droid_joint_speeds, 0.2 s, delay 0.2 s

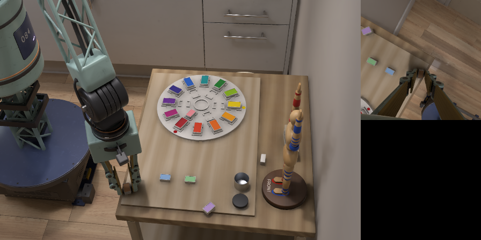R joints 43 54 106 0 20 26, 584 -513 39, 0 0 -100, -93 -37 0, 29. Torso joints 155. Camera 903 -1215 1129, -14 65 -75, 99 14 -6

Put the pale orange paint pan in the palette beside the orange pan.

[0.00, -0.05, 0.01, 0.00, 0.03, 0.00, 0.93, 0.000]
